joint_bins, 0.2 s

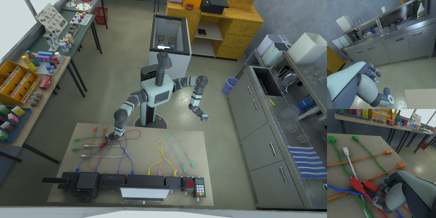R joints 131 38 -34 118 28 -2 138, 190 -569 0, 24 -42 -88, -97 -7 -23, 0, tips 15 30 91, 16 46 92, 5 37 63, -8 34 55. L joints 142 9 19 128 58 4 99, 458 308 133, 42 -1 -91, 0 -100 1, 22, tips 14 -15 91, 13 -63 92, 6 -36 63, -8 -34 55. Torso joints 689. Base. Camera 795 -494 1336, -43 35 -83, 48 87 12

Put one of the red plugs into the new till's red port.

128 128 128 128 128 128 128 0 128 133 126 128 127 126 128 128 126 128 128 128 128 128 128 128 128 128 128 69 128 128 128 128 128 128 128 128 128 128 128 128 128 128 128 128
